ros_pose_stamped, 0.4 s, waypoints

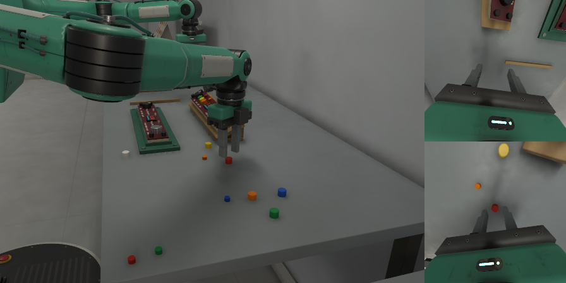R 637 -272 836, -1 0 -100, 87 49 -1, 35. L 677 310 944, 0 0 -100, -100 7 0, 60. Base. Camera 374 -1029 1179, 26 89 -37, 96 -28 0
right_pose: {position: {x: 0.6373, y: -0.2720, z: 0.8364}, orientation: {x: -0.504, y: -0.864, z: 0.004, w: 0.002}}
right_gripper: {position: 0.0347}
left_pose: {position: {x: 0.6770, y: 0.3101, z: 0.9441}, orientation: {x: -0.683, y: 0.730, z: 0.001, w: 0.003}}
left_gripper: {position: 0.0597}
base: {forward: 0.0000, left: 0.0000, turn_left: 0.000}

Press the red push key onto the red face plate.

right_pose: {position: {x: 0.6360, y: -0.2726, z: 0.8199}, orientation: {x: -0.504, y: -0.864, z: 0.002, w: 0.003}}
right_gripper: {position: 0.0297}
left_pose: {position: {x: 0.6771, y: 0.3099, z: 0.9440}, orientation: {x: -0.683, y: 0.730, z: 0.001, w: 0.003}}
